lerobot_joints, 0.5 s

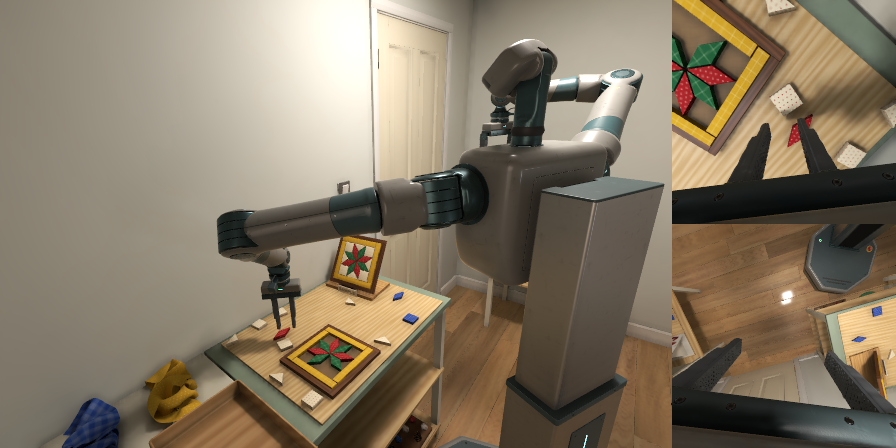R joints -26 122 39 110 120 -88 37, 489 -409 532, 0 0 -100, 0 100 0, 128. L joints 76 68 -110 96 80 -57 11, 507 505 76, 0 -1 -100, 35 94 -1, 42. Torso joints 841. Base. Camera -470 687 763, 88 -36 -32, -39 -92 -6
{"right_j1.pos": -25.6, "right_j2.pos": 122.3, "right_j3.pos": 38.7, "right_j4.pos": 110.1, "right_j5.pos": 119.9, "right_j6.pos": -87.9, "right_j7.pos": 37.3, "right_grip.pos": 100, "left_j1.pos": 76.1, "left_j2.pos": 68.5, "left_j3.pos": -110.3, "left_j4.pos": 96.3, "left_j5.pos": 80.3, "left_j6.pos": -57.5, "left_j7.pos": 11.2, "left_grip.pos": 33, "t1.pos": 841.3, "forward.pos": 0.0, "left.pos": 0.0, "turn_left.pos": 0.0}

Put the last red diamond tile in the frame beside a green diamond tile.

{"right_j1.pos": -25.6, "right_j2.pos": 122.3, "right_j3.pos": 38.7, "right_j4.pos": 110.2, "right_j5.pos": 120.0, "right_j6.pos": -88.0, "right_j7.pos": 37.3, "right_grip.pos": 100, "left_j1.pos": 74.1, "left_j2.pos": 63.7, "left_j3.pos": -109.9, "left_j4.pos": 86.6, "left_j5.pos": 84.0, "left_j6.pos": -55.7, "left_j7.pos": -13.9, "left_grip.pos": 33, "t1.pos": 841.0, "forward.pos": 0.1, "left.pos": 0.1, "turn_left.pos": 0.0}
